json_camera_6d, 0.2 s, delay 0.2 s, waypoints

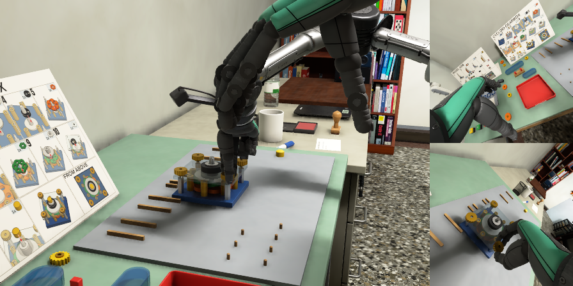R 28 61 971, -1 96 27, 6 -27 96, 18, tips 14 30 124, 24 64 125, 7 61 124, -10 42 56, -22 42 51. L 74 -24 445, -1 96 28, 98 7 -21, 96, tips 15 12 123, 21 -106 124, 4 -106 125, -13 -107 122, -28 -104 102. Base. Camera 408, 1 -96 -28
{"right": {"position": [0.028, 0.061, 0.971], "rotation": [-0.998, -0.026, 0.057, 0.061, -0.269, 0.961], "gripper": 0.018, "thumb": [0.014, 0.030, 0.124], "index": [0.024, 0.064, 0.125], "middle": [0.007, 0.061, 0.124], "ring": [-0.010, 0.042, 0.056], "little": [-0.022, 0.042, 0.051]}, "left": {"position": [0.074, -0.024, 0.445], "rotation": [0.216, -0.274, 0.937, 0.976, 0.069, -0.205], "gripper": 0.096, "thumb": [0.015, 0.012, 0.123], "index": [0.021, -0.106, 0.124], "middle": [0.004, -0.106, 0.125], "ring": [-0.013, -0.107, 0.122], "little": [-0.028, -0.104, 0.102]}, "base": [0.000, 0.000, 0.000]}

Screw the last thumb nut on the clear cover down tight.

{"right": {"position": [0.027, 0.060, 0.973], "rotation": [-0.842, -0.161, 0.515, 0.539, -0.227, 0.811], "gripper": 0.022, "thumb": [0.014, 0.027, 0.124], "index": [0.023, 0.067, 0.125], "middle": [0.007, 0.064, 0.124], "ring": [-0.010, 0.041, 0.057], "little": [-0.021, 0.041, 0.051]}, "left": {"position": [0.073, -0.025, 0.446], "rotation": [0.216, -0.274, 0.937, 0.976, 0.068, -0.206], "gripper": 0.096, "thumb": [0.015, 0.012, 0.123], "index": [0.021, -0.106, 0.124], "middle": [0.004, -0.106, 0.125], "ring": [-0.013, -0.107, 0.122], "little": [-0.028, -0.104, 0.102]}, "base": [0.000, 0.000, 0.000]}
